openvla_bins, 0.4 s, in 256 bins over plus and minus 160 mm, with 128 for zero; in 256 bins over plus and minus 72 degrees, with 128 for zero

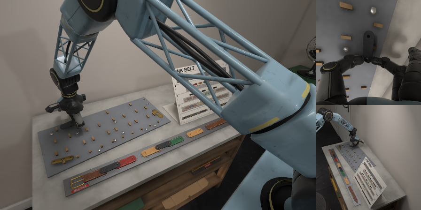R -412 82 860, -18 71 68, -66 -60 45, 17, tips 0 -23 158, 30 113 166, 0 17 159, -30 113 166. Camera 633, 6 -80 -59

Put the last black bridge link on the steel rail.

128 122 125 128 128 128 4 128 128 128 128 120 132 128 128 128 128 123 131
